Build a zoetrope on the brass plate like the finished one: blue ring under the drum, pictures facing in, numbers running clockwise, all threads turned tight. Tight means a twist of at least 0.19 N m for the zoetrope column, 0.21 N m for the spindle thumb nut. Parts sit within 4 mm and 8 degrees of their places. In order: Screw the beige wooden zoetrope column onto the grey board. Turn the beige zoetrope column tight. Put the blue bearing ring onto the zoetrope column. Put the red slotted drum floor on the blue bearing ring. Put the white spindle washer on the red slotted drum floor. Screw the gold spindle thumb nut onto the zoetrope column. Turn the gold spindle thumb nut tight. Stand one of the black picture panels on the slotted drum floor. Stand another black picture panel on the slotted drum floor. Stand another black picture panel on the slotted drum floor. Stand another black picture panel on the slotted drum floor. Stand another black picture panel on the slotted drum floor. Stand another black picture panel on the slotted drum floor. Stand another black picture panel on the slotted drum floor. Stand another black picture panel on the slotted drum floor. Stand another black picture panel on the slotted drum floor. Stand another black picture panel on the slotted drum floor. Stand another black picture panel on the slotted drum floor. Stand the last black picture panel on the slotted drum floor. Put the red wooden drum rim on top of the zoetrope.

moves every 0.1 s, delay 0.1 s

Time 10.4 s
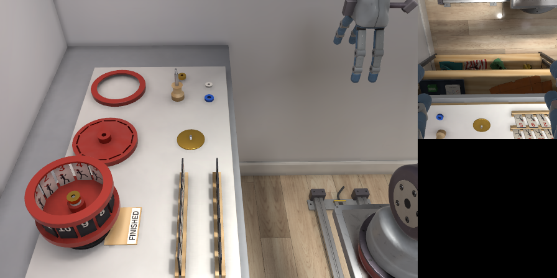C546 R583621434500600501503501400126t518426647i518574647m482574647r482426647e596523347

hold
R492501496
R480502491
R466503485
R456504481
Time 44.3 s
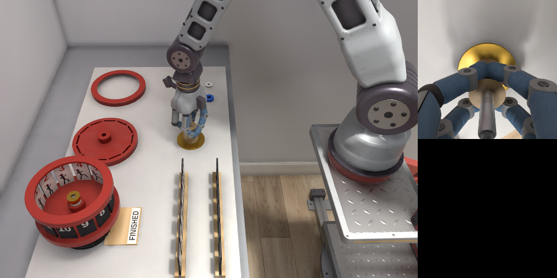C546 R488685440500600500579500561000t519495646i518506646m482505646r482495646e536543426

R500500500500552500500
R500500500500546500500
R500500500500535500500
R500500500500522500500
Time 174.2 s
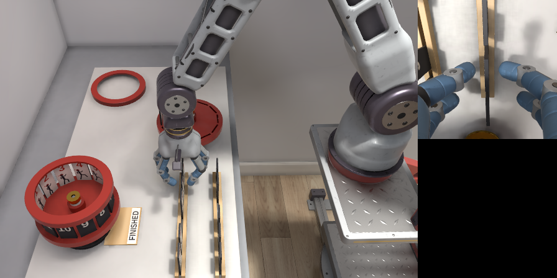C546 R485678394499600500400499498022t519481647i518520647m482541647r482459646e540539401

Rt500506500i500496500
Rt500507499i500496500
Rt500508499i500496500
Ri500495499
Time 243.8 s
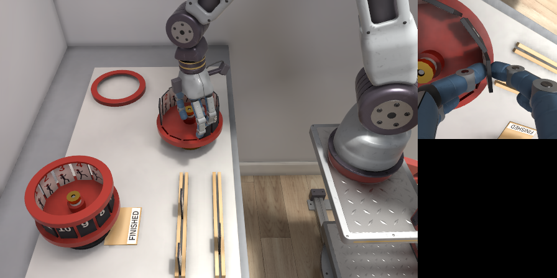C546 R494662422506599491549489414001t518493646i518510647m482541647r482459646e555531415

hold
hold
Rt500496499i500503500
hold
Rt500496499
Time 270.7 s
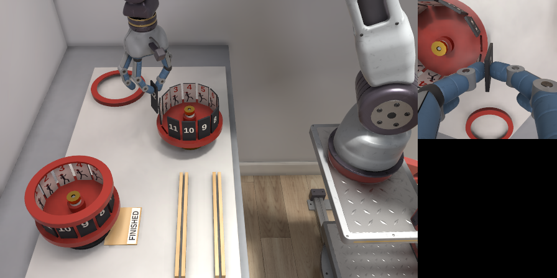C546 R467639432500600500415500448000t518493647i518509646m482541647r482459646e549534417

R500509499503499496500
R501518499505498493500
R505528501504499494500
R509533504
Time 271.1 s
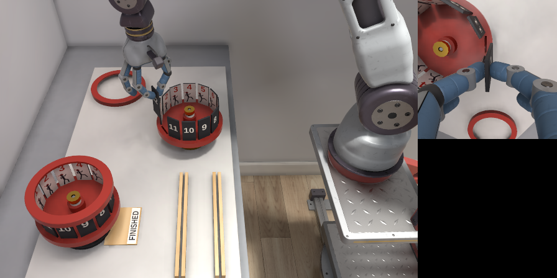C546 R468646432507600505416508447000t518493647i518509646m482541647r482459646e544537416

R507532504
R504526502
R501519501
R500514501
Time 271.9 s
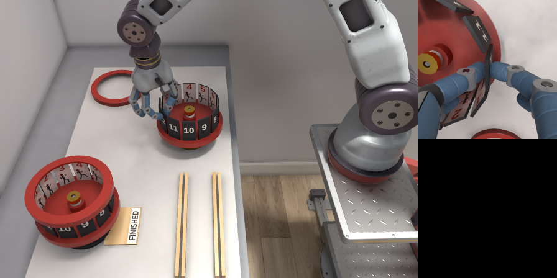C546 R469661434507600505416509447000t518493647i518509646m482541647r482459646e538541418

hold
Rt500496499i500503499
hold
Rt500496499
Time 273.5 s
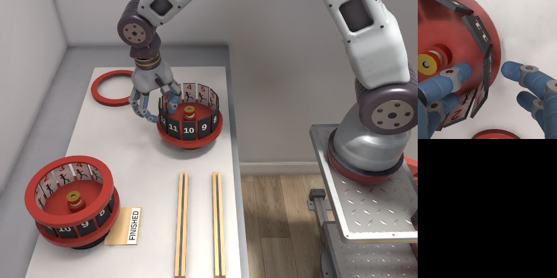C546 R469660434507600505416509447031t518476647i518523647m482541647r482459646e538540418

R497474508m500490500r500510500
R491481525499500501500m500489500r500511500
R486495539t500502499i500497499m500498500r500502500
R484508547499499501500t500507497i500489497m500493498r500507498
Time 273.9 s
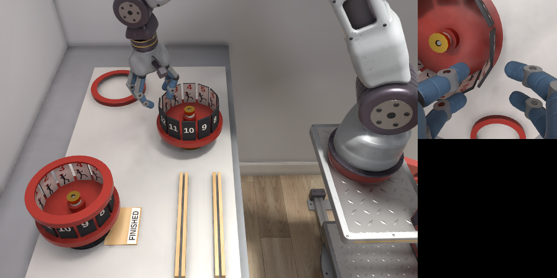C546 R466653443506600504416507447035t518475647i518526647m482531647r482470646e540540421

R483516550499499501500t500499500i500501500m500495500r500504500
R482519551499500502500
R482519550t500496501i500506501r500502501
R482518551500500502500
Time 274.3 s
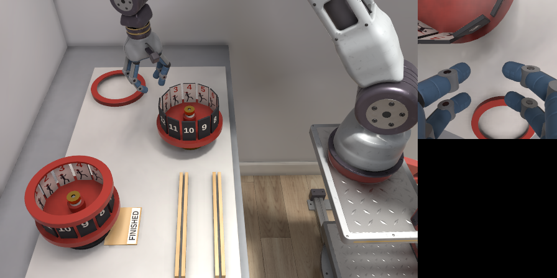C546 R458660465504600502416505446035t518474647i518525647m482526647r482473646e531549433

R482519551500500502500
R483519551500500502500
R483519550499500502500
R483518550
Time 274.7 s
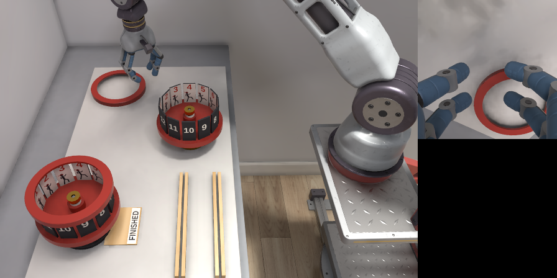C546 R451668487502600501416502446036t518474646i518526646m482526647r482474646e523562447

R482520550500499502500
R483522548500499502500
R487525538500500502500
R493527520
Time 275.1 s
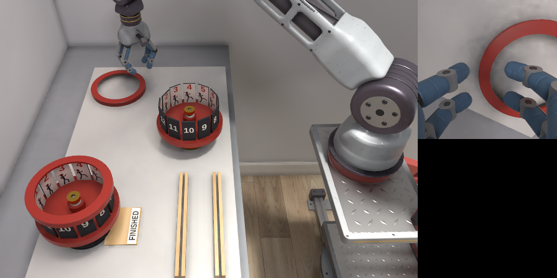C546 R444678506500600500416500445036t518474646i518526646m482526647r482474646e517580459

R497522506
R499511501
R500502500
hold
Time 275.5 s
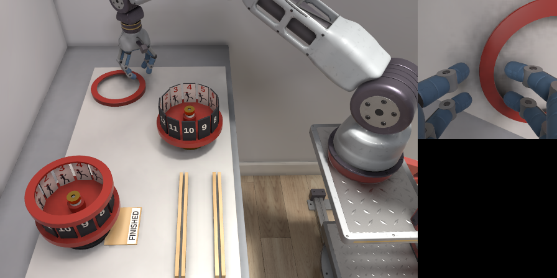C546 R443683508499600500416500445036t518474646i518526646m482526647r482474646e516584460

hold
R500509500
R499518500
R500519500
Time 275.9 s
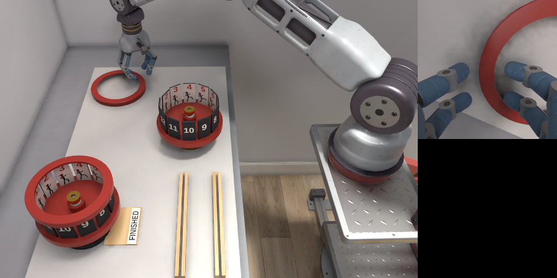C546 R443687508499600500416500445036t518474646i518526646m482526647r482474646e515585461

R500513499
R500507500
hold
R500500500
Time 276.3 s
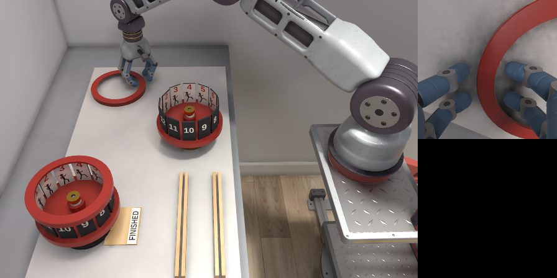C546 R443691508499600500416500445036t518474646i518526646m482526647r482474646e515587461

hold
Rt500501500i500499500m500498500r500501500
Rt500504500i500495500m500495500r500505500
Rm500495500
Rt500504500m500495500r500505500
Rt500504500i500496500m500495500r500505500
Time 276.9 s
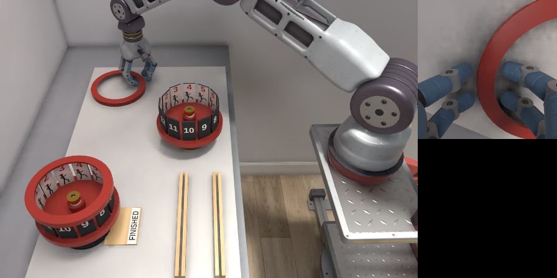C546 R443691508499600500416500445027t518478646i518522646m482521647r482479646e514587461

Rt500504500i500496500m500495500r500505500
Rt500504500i500496500m500495500r500505500
Rt500504500i500496500m500495500r500505500
Rt500504500i500496500m500495500r500505500
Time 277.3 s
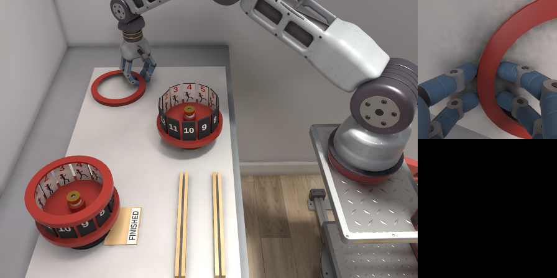C546 R443691508499600500416500445017t518484647i518517647m482516647r482484647e514587461

Rt500504500i500495500m500499500r500499500
Rt500501499i500498499m500496498r500503498
Rt500504498i500493497m500491496r500509497
Rt500508496i500488495m500486494r500514495
Rt500509496i500488495m500486494r500514495
R500500500t500508497m500486495
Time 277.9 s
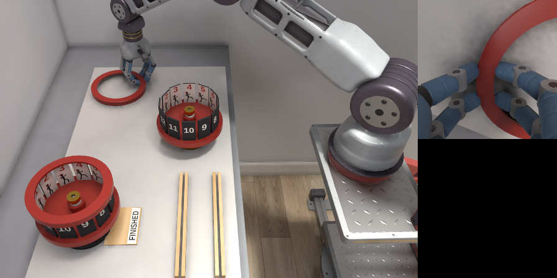C546 R443691508499600501416500446013t519485645i518515646m482514646r482486646e515587461

R500497500
R500491500
R500483500r500510496
R500474500
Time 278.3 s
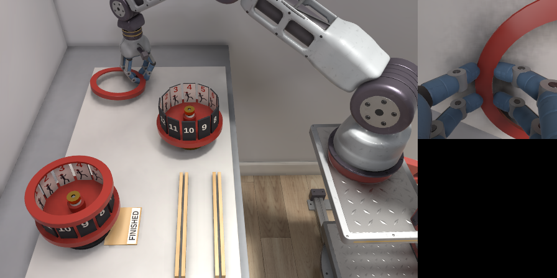C546 R443687508499600501416500445013t519485646i518514645m482513646r482487646e515585461

R502462499
R504452496
R511450489
R519455481
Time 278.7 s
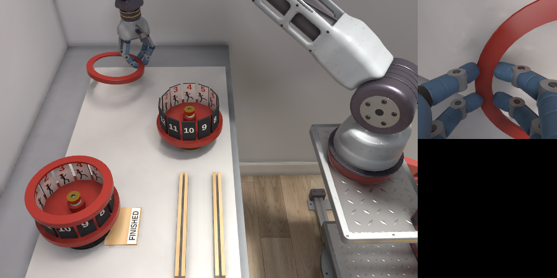C546 R445668506499600501416500445013t519485646i518514645m482513646r482487646e520573457

R528463474
R533473469
R536480465
R537484464499500499500
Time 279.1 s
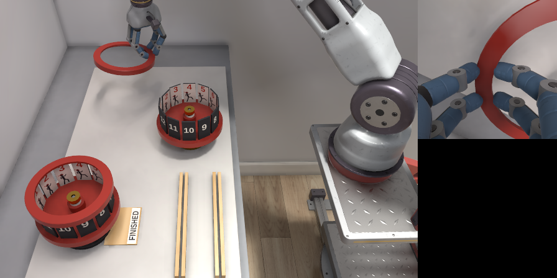C546 R459656493499600501416500445013t519485646i518514645m482513646r482487646e532554447

R538485464
R538486464
R538485463
R538486464
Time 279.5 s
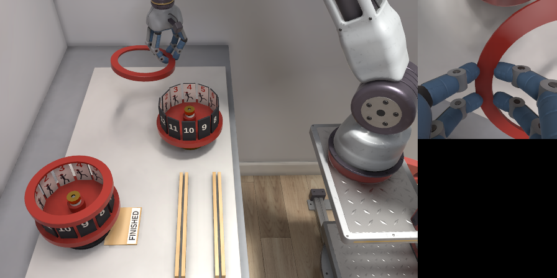C546 R475649477499600500416500446013t519485646i518514645m482513646r482487646e546540436

R538485464
R538486464
R538486463
R537489465
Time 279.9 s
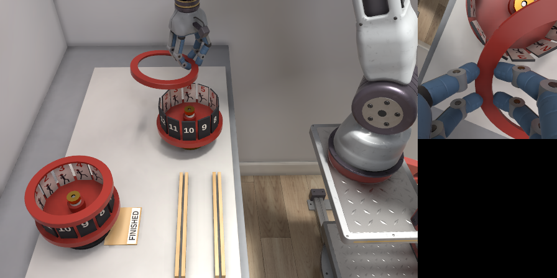C546 R492644461499600500416500445013t519485646i518514645m482513646r482487646e563530425

R534500468
R528514473
R516522484
R506523495
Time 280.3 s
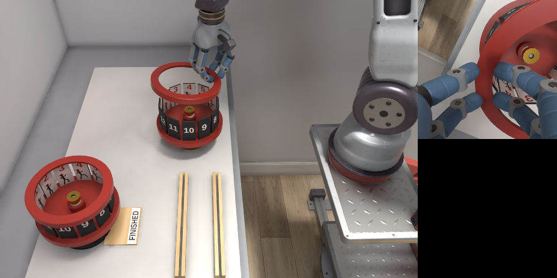C546 R504648450500600500416500445013t519485646i518514645m482513646r482487646e571526419

R500515500
R500505500
R500500500
hold
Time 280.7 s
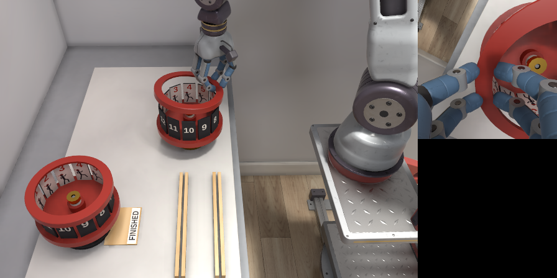C546 R504652450500600500416500446013t519485646i518514645m482513646r482487646e568527420

hold
hold
R499505499507500495500
R497509498512500491500
R496510498510500492500t500509496i500491497m500489495
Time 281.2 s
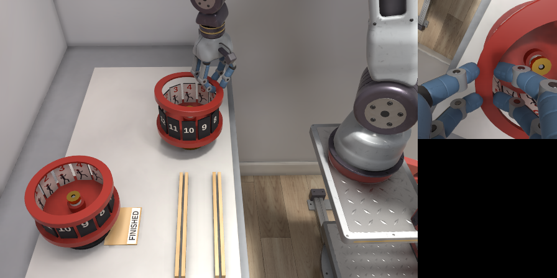C546 R503654450507599509416511446013t519485646i518514645m482513646r482487646e565528419

R498509500506500496500
R500510500
R501509499
R500506500
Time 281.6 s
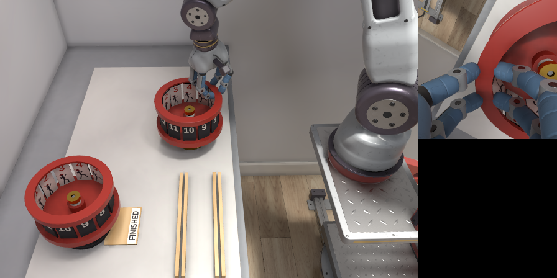C546 R503658450510598514417516447013t519485645i518514645m482513646r482487645e560530420

hold
hold
hold
hold
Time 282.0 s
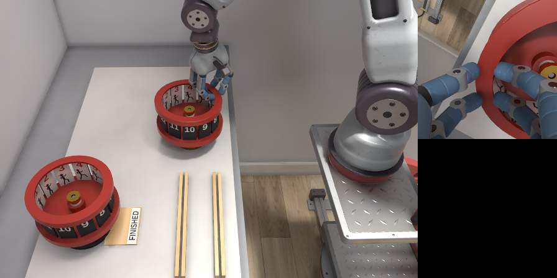C546 R503658450510598514417516447012t519486645i518514645m482513646r482487645e560530420

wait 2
Rt499506498i500492498m500490497r500508498
Rt500502499i500497499m500496499r500503499
Rt500499500i500501500m500501500r500499500
hold
Ri500501500
Rt500499500i500501500m500501500r500499500
Rt500497500i500503500m500503500r500498500
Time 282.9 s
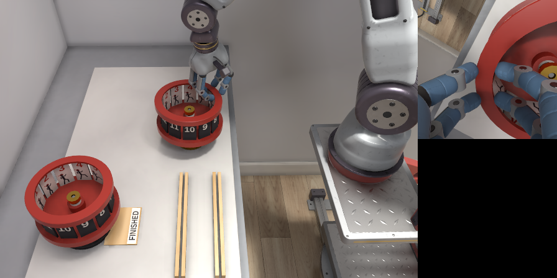C546 R503658450510598514417516447016t519484646i518516646m482515646r482484646e560530420

Rt500492500i500507500m500509500r500492500
Rt500489500i500511500m500512500r500487500
Rt500490501i500511501m500512500r500487501
Ri500508501r500492501
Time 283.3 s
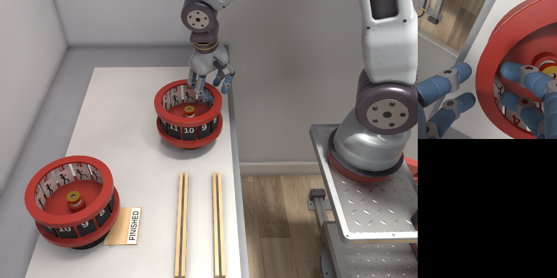C546 R503658450510598514417516447036t519473646i518525646m482526646r482474646e560530420

hold
R500498500r500499500
R500487500i500501500
R500474500
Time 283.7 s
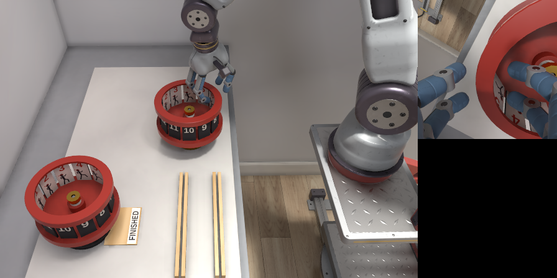C546 R503656450510598514417516447042t519471647i518529647m482530646r482470647e561529419

R505461498499500501500
R511454495497500502500
R523456490494500504500
R533466486492500506500
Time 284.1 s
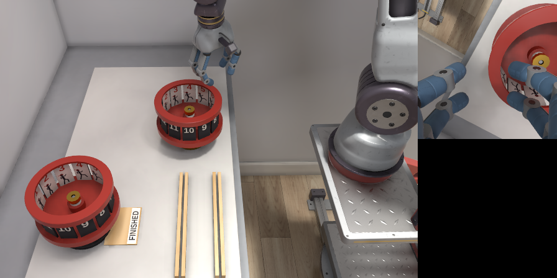C546 R508638447507599509417511446043t519471647i518530647m482530646r482470647e578524414

R533476486492500506500
R525485489493500505500
R514493494
hold
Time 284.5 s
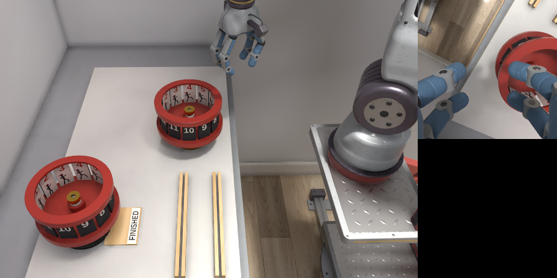C546 R519630442499600500416499445043t519471647i518530647m482530646r482470647e595523408

hold
R500500500
hold
hold
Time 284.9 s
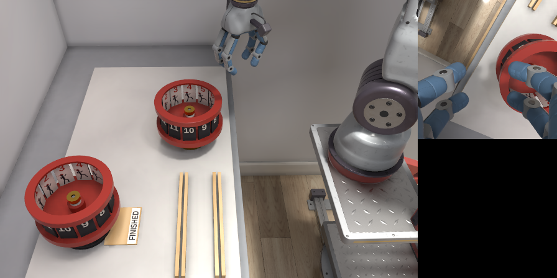C546 R519631442499600500416500445043t519471647i518530647m482530646r482470647e595523408

hold
hold
hold
hold
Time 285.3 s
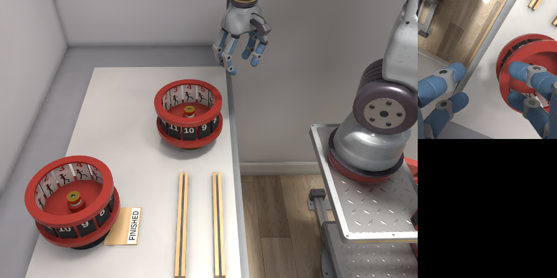C546 R519631442500600500416500445043t519471647i518530647m482530646r482470647e595523408

hold
hold
hold
hold
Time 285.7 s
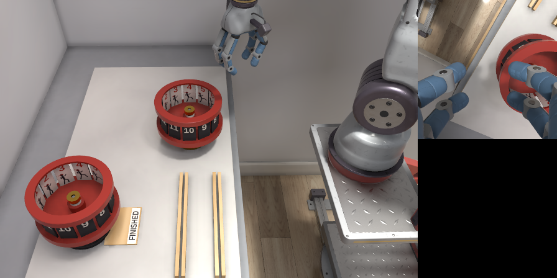C546 R519631442500600500416500445043t519471647i518530647m482530646r482470647e595523408

done
